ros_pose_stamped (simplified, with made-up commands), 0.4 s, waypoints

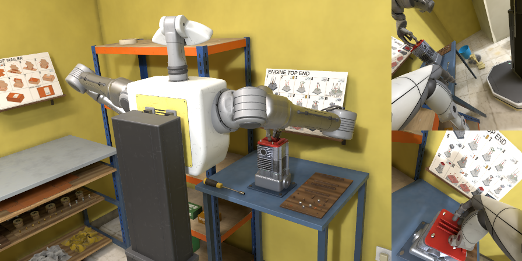R 587 -49 249, -2 2 -100, 99 -10 -2, 35, tips 14 24 134, 26 75 135, 6 74 135, -11 44 71. L 311 360 116, 0 0 -100, -30 95 0, 74, tips 9 10 133, 16 -112 134, 6 -47 81, -11 -43 72. Base. Camera -827 -788 817, 73 61 -31, 62 -78 -8
right_pose: {position: {x: 0.5875, y: -0.0485, z: 0.2491}, orientation: {x: -0.743, y: -0.669, z: 0.001, w: 0.016}}
right_gripper: {position: 0.0349}
right_thumb: {thumb_x: 0.0141, thumb_y: 0.0237, thumb_z: 0.1344}
right_index: {index_x: 0.0259, index_y: 0.0753, index_z: 0.1349}
right_middle: {middle_x: 0.0065, middle_y: 0.0743, middle_z: 0.1350}
right_ring: {ring_x: -0.0111, ring_y: 0.0438, ring_z: 0.0715}
left_pose: {position: {x: 0.3114, y: 0.3596, z: 0.1164}, orientation: {x: -0.152, y: 0.988, z: 0.002, w: 0.001}}
left_gripper: {position: 0.0736}
left_thumb: {thumb_x: 0.0087, thumb_y: 0.0102, thumb_z: 0.1330}
left_index: {index_x: 0.0164, index_y: -0.1125, index_z: 0.1342}
left_middle: {middle_x: 0.0062, middle_y: -0.0468, middle_z: 0.0807}
left_ring: {ring_x: -0.0107, ring_y: -0.0434, ring_z: 0.0719}
base: {forward: 0.0000, left: 0.0000, turn_left: 0.000}

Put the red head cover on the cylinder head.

right_pose: {position: {x: 0.5875, y: -0.0485, z: 0.2649}, orientation: {x: -0.743, y: -0.669, z: 0.001, w: 0.015}}
right_gripper: {position: 0.0321}
right_thumb: {thumb_x: 0.0141, thumb_y: 0.0267, thumb_z: 0.1344}
right_index: {index_x: 0.0259, index_y: 0.0741, index_z: 0.1359}
right_middle: {middle_x: 0.0064, middle_y: 0.0750, middle_z: 0.1352}
right_ring: {ring_x: -0.0111, ring_y: 0.0439, ring_z: 0.0717}
left_pose: {position: {x: 0.3114, y: 0.3595, z: 0.1166}, orientation: {x: -0.152, y: 0.988, z: 0.002, w: 0.001}}
left_gripper: {position: 0.0739}
left_thumb: {thumb_x: 0.0088, thumb_y: 0.0104, thumb_z: 0.1333}
left_index: {index_x: 0.0166, index_y: -0.1126, index_z: 0.1342}
left_ring: {ring_x: -0.0107, ring_y: -0.0434, ring_z: 0.0718}
base: {forward: -0.0002, left: 0.0001, turn_left: 0.000}
